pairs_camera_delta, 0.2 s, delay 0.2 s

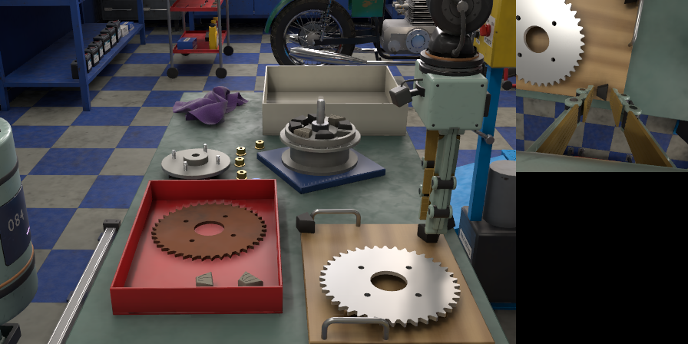R 285 66 1070, 1 91 41, 2 -41 91, 38. Camera 561, -1 -91 -41

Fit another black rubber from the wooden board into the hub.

position x=+0 y=+12 z=+5 rotation rx=+0.0 ry=+0.1 rz=-0.2
